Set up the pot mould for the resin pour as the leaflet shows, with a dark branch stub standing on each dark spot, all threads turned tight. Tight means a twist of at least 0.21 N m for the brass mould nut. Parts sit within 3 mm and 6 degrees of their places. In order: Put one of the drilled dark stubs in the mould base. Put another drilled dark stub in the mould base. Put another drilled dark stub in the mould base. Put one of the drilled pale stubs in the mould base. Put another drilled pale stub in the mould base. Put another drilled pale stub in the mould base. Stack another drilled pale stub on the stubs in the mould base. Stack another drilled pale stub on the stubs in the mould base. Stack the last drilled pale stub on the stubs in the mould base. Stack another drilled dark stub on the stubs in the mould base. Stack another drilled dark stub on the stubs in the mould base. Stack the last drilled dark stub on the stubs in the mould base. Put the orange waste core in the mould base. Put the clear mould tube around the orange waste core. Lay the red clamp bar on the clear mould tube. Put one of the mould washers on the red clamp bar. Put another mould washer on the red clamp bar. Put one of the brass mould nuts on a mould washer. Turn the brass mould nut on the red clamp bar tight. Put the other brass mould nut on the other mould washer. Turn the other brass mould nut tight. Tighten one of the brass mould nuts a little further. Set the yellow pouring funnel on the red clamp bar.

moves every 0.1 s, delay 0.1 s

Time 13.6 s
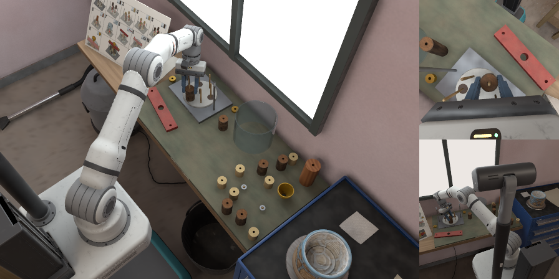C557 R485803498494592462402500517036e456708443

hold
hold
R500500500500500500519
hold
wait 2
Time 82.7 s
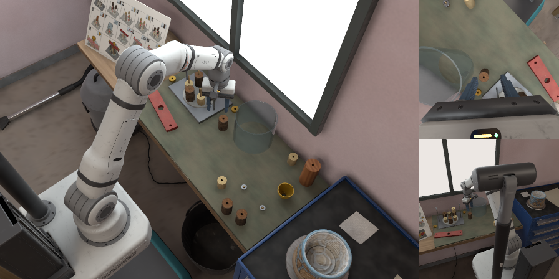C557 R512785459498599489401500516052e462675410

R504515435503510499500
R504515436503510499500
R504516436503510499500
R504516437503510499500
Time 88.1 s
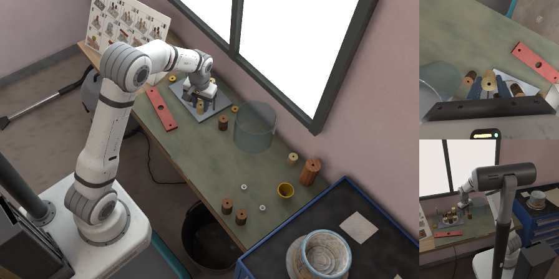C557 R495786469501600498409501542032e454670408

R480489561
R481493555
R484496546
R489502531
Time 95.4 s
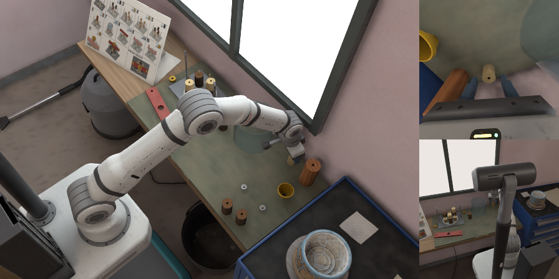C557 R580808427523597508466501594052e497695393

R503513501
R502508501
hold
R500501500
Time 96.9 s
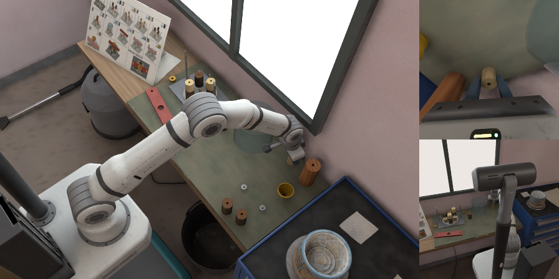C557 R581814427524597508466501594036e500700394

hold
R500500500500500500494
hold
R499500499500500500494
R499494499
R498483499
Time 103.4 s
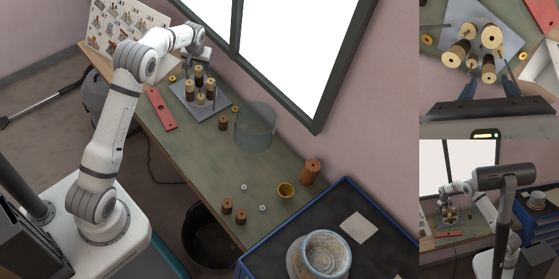C557 R495787519508597524405500530056e454689431

R510457470
R513466454
R514475443
R514485438
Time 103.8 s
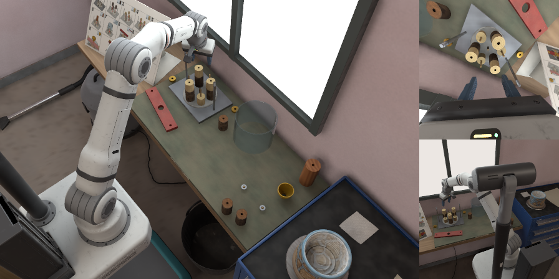C557 R498771509508597524405501530056e452677420

R515493435
R515499434499502500500
R514503434498504500500
R514506434498507501500
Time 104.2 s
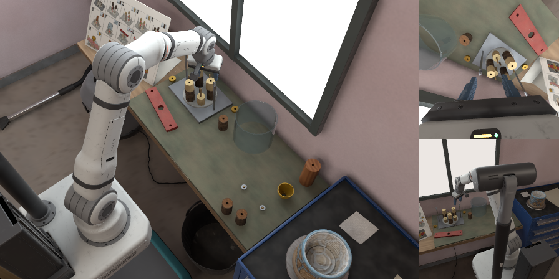C557 R503767487508597524405500530056e451666403

R514509434497510501500
R514512434496513502500
R514514434496515502500
R514515435496518502500
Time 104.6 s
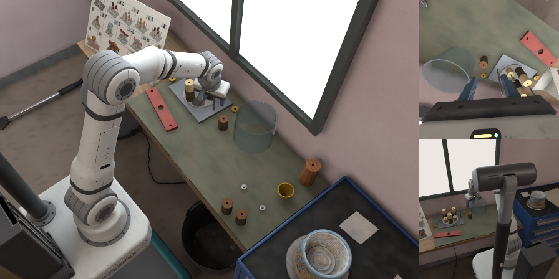C557 R509770457509598520409500542056e449661390

R514516434495519502500
R514517435495520503500
R514518435495521503500
R514519436496521504500
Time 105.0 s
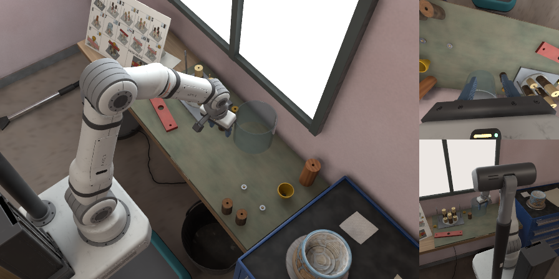C557 R514776431510599512423500564056e450659382

R514520436496522504500
R515521436496522504500
R516521437496523505500
R516521437496523505500
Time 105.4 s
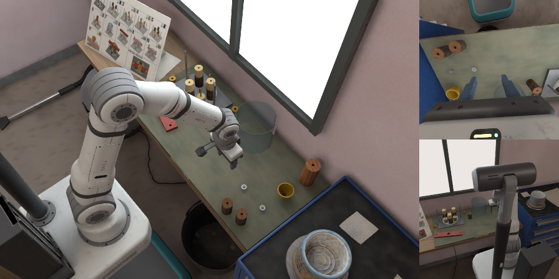C557 R519784405507600505445499583056e455659376

R517522438497522505500
R517521444497519504500
R516518452498514503500
R514513464499508502500
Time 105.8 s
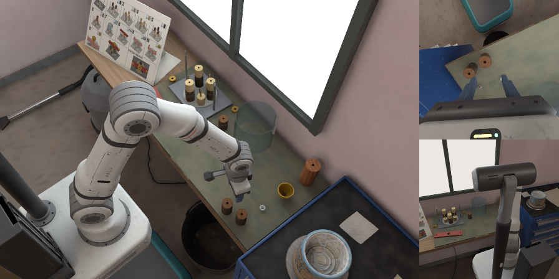C557 R525792381501600501472499596056e465663369

R512508475
R508504486
R504502494
hold
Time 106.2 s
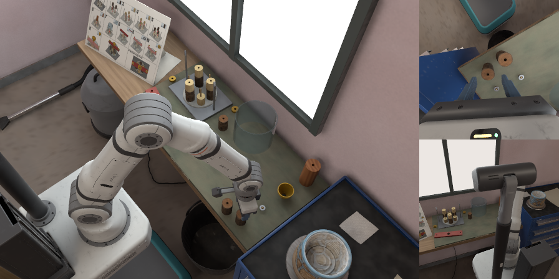C557 R529796370499600500478499598056e471666365

hold
hold
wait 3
R500509501
R500518501499500500500
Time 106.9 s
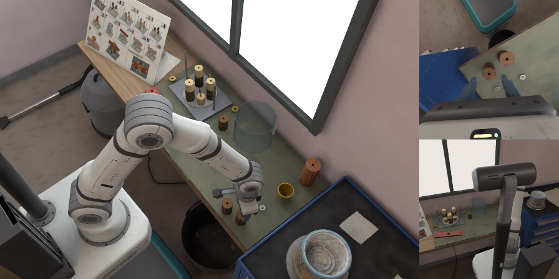C557 R529797370499600500478500598056e472666365

R500525500
R500525500
R500521500
R500515500
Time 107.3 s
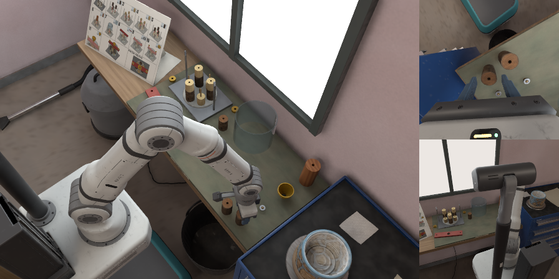C557 R529805370499600499478501598056e478670366

R500508500
R500504500
hold
R500501500
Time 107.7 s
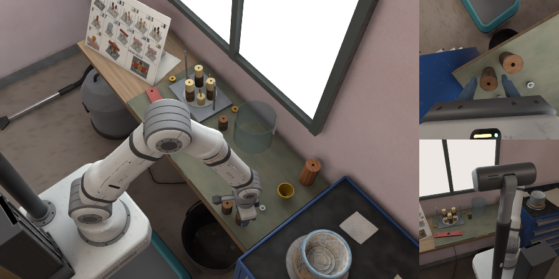C557 R529809370499600499478501598056e481672366

hold
hold
R500500500500500500494
hold
hold
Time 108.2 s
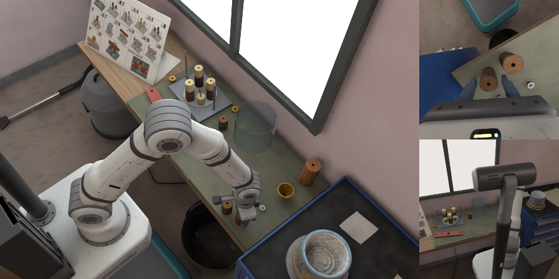C557 R529810370499600499478501598056e481672366

R500499500500500500494
hold
R500500500500500500494
hold
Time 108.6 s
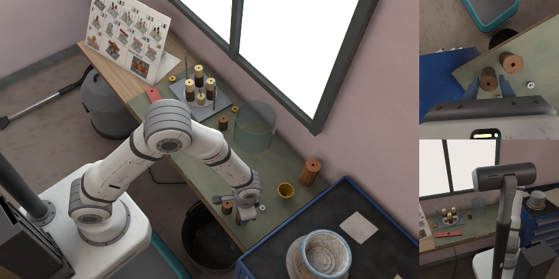C557 R529809370499600499478501598044e481672366

R500500500500500500494
hold
R500499499500500500494
R500494499
R500484500
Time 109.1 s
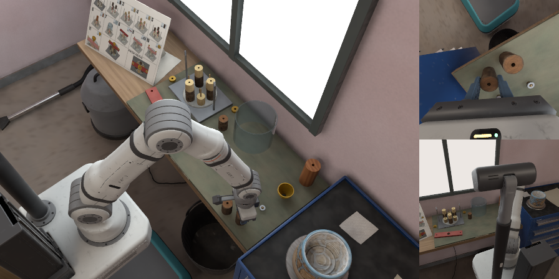C557 R529809370499600499478501598037e481672366

R502471505
R505458514
R505453527
R501455541
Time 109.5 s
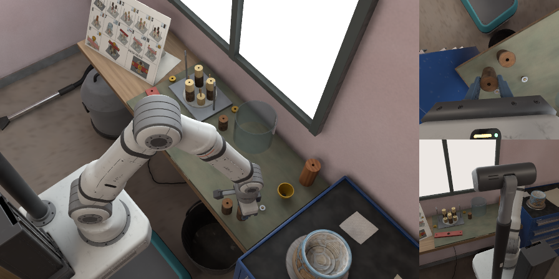C557 R530799372499600499478501598037e474667366

R495463552
R489473558
R484482561
R481487562
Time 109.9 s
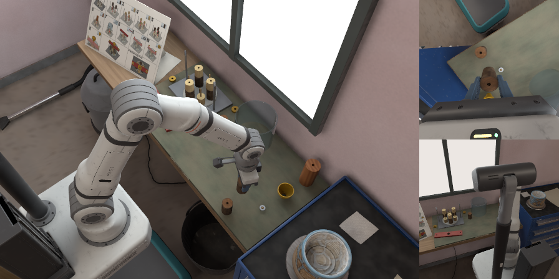C557 R529784391499600498478502598037e464663373

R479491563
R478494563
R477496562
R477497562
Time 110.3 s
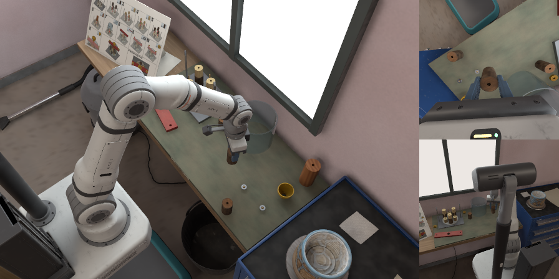C557 R522780415499600498478502598037e459662382

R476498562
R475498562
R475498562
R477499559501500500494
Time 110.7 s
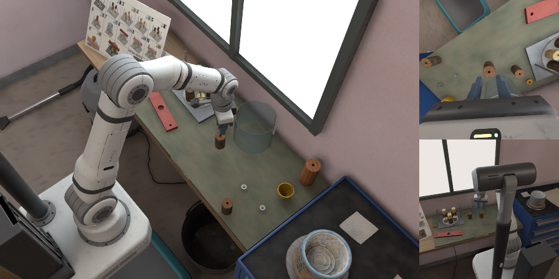C557 R512778440500600498478502598031e457664392

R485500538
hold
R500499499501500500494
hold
